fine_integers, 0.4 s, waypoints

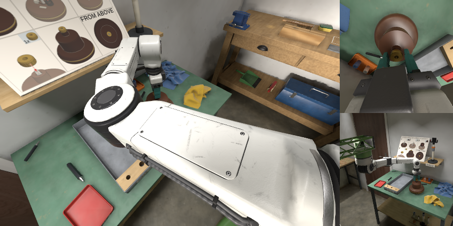R 905 -106 166, 0 0 -100, -92 40 0, 43. Base. Head -40 53. Camera 499 148 632, 46 -38 -80, -64 -77 0
90479,-10625,16598,-17207,26267,-2,4338,0,0,0,-6987,9312

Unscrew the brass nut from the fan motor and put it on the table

90511,-10601,16629,-6783,30668,-6,1538,0,-1,0,-6984,9313
